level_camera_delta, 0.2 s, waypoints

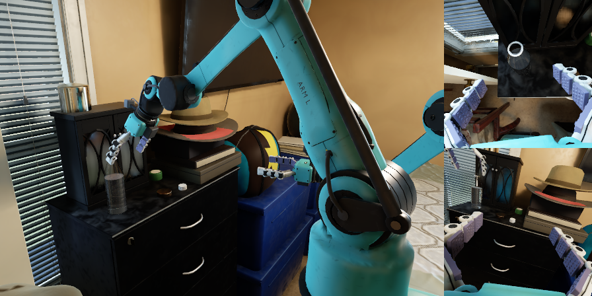R 139 347 960, -90 0 43, 43 0 90, 116. L -301 293 893, -52 82 25, 44 0 90, 116. Camera 498, 0 29 96, 100 0 0

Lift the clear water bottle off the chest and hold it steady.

R500500500501499499500 L486525509
